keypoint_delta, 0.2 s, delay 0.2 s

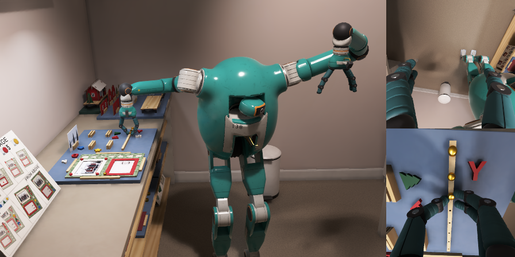R -365 704 1831, -1 100 0, 100 1 6, 8, tips 0 -11 145, 12 13 146, -12 14 145. L 587 410 1490, 0 100 0, -99 0 -13, 126, tips 0 75 145, 12 -74 147, -12 -74 147. Base. Camera 745, -1 35 93, 100 3 0

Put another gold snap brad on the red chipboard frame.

R504469480508499500493499499t500505497i500494497m500500500 L500500500 B500500500
